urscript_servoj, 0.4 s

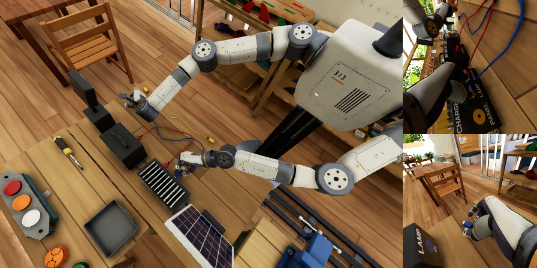R joints 64 50 -90 46 34 -85 172, 562 -697 56, 36 -61 -70, -82 -57 7, 18, tips 15 24 124, 15 70 125, 7 43 74, -10 40 66, -21 39 60. L joints 65 -13 -93 52 31 -29 -13, 631 -258 57, 72 -1 -70, 1 100 0, 4, tips 15 -35 124, 15 -62 125, 6 -45 63, -10 -43 56, -22 -42 51. Torso joints 764. Base. Camera 775 -95 791, -41 -27 -87, -68 73 9
servoj([1.1250, 0.8658, -1.5688, 0.8060, 0.5915, -1.4792, 3.0091]) # right
rq_move(208) # right
set_thumb([0.015, 0.024, 0.124]) # right
set_index([0.015, 0.070, 0.125]) # right
set_middle([0.007, 0.043, 0.074]) # right
set_ring([-0.010, 0.040, 0.066]) # right
set_little([-0.021, 0.039, 0.060]) # right
servoj([1.1430, -0.2280, -1.6162, 0.9035, 0.5440, -0.5002, -0.2326]) # left
rq_move(245) # left
set_thumb([0.015, -0.035, 0.124]) # left
set_index([0.015, -0.062, 0.125]) # left
set_middle([0.006, -0.045, 0.063]) # left
set_ring([-0.010, -0.043, 0.056]) # left
set_little([-0.022, -0.042, 0.051]) # left
set_torso([0.764])
set_base([0.000, 0.000, 0.0000])

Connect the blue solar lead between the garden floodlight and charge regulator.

servoj([1.1254, 0.8621, -1.5689, 0.7991, 0.5918, -1.4774, 3.0063]) # right
rq_move(207) # right
set_middle([0.007, 0.044, 0.074]) # right
set_little([-0.021, 0.039, 0.059]) # right
servoj([1.1597, -0.2449, -1.6312, 0.8530, 0.6225, -0.4742, -0.3017]) # left
rq_move(255) # left
set_thumb([0.017, -0.052, 0.117]) # left
set_index([0.019, -0.045, 0.119]) # left
set_ring([-0.011, -0.043, 0.056]) # left
set_little([-0.021, -0.042, 0.051]) # left
set_base([0.000, 0.000, -0.0005])
